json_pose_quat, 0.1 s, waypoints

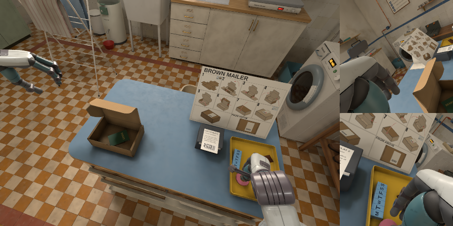R 736 -393 73, 2 -2 -100, 93 -38 2, 19, tips 22 36 153, 30 74 155, 6 77 154. L 739 422 320, 18 -24 -95, -67 68 -30, 56, tips 21 -20 153, 30 -96 155, 6 -97 155. Base. Camera 441 -116 730, 60 14 -79, 28 -96 5
{"right": {"position": [0.736, -0.393, 0.073], "rotation": [0.011, 0.830, 0.557, 0.003], "gripper": 0.019, "thumb": [0.022, 0.036, 0.153], "index": [0.030, 0.074, 0.155], "middle": [0.006, 0.077, 0.154]}, "left": {"position": [0.739, 0.422, 0.320], "rotation": [0.038, -0.369, 0.917, -0.148], "gripper": 0.056, "thumb": [0.021, -0.020, 0.153], "index": [0.030, -0.096, 0.155], "middle": [0.006, -0.097, 0.155]}, "base": [0.000, 0.000, 0.000]}

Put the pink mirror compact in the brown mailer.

{"right": {"position": [0.737, -0.392, 0.073], "rotation": [0.010, 0.833, 0.553, 0.003], "gripper": 0.009, "thumb": [0.022, 0.042, 0.153], "index": [0.030, 0.068, 0.155], "middle": [0.006, 0.072, 0.154]}, "left": {"rotation": [0.035, -0.373, 0.916, -0.145], "gripper": 0.057, "thumb": [0.021, -0.019, 0.153]}, "base": [0.000, 0.000, 0.001]}
